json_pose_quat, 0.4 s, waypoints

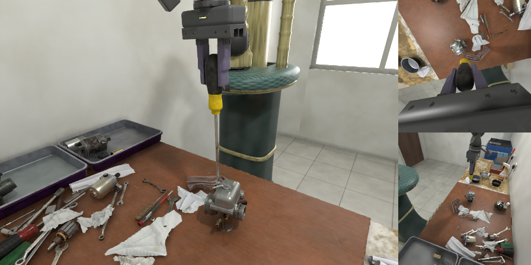R 544 238 345, -1 3 -100, -7 -100 -3, 33. Camera 924 500 437, -71 -57 -41, -61 79 -3
{"arm": {"position": [0.544, 0.238, 0.345], "rotation": [0.017, -0.999, 0.034, 0.004], "gripper": 0.033}}

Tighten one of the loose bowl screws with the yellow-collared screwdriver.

{"arm": {"position": [0.543, 0.240, 0.344], "rotation": [0.011, -0.945, 0.327, 0.007], "gripper": 0.023}}
